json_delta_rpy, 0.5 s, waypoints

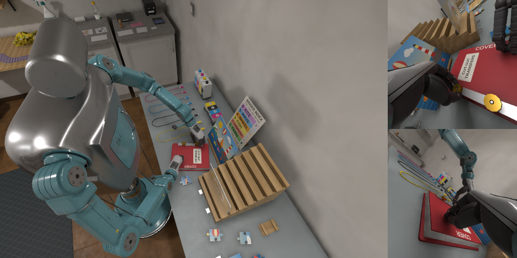R 336 36 38, 25 45 -86, 42 75 51, 0, tips 16 47 122, 25 50 126, 6 49 125. L 445 151 46, 2 0 -100, -75 66 -1, 16, tips 18 -31 124, 25 -65 126, 6 -59 124. Base. Camera 362 -462 1020, 6 59 -80, 100 -8 1

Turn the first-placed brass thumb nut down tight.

{"right": {"position": {"x": -1.0, "y": -0.2, "z": -2.0}, "rotation": {"roll": -0.1, "pitch": 0.2, "yaw": 0.0}, "thumb": {"thumb_x": 0.4, "thumb_y": 0.8, "thumb_z": -0.2}, "index": {"index_x": -2.1, "index_y": -5.1, "index_z": -1.9}, "middle": {"middle_x": -1.1, "middle_y": -3.4, "middle_z": -1.6}}, "left": {"position": {"x": -4.8, "y": -3.5, "z": -2.8}, "rotation": {"roll": 0.0, "pitch": 0.6, "yaw": 13.3}, "grip": 0.25, "thumb": {"thumb_x": 0.8, "thumb_y": 4.7, "thumb_z": 0.2}, "index": {"index_x": -0.9, "index_y": -3.7, "index_z": 0.3}, "middle": {"middle_x": -0.4, "middle_y": -4.7, "middle_z": 0.7}}, "base": {"forward": 0.1, "left": 0.0, "turn_left": 0.0}}
